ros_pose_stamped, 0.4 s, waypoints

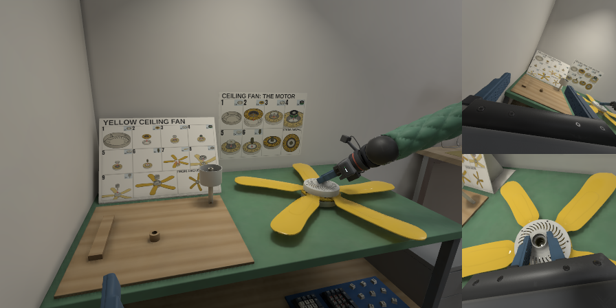R 611 -532 87, 76 7 -64, 9 -100 -1, 31. L 508 285 214, 91 -41 8, -42 -89 20, 110. Base. Camera 277 292 416, 66 -69 -29, -72 -69 3
right_pose: {position: {x: 0.6107, y: -0.5324, z: 0.0871}, orientation: {x: -0.906, y: -0.040, z: -0.421, w: 0.022}}
right_gripper: {position: 0.0312}
left_pose: {position: {x: 0.5078, y: 0.2849, z: 0.2135}, orientation: {x: 0.675, y: -0.077, z: 0.699, w: 0.225}}
left_gripper: {position: 0.1100}
base: {forward: 0.0000, left: 0.0000, turn_left: 0.000}

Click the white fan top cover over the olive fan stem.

right_pose: {position: {x: 0.6100, y: -0.5321, z: 0.0804}, orientation: {x: -0.906, y: -0.040, z: -0.421, w: 0.021}}
right_gripper: {position: 0.0462}
left_pose: {position: {x: 0.5079, y: 0.2847, z: 0.2132}, orientation: {x: 0.675, y: -0.078, z: 0.699, w: 0.224}}
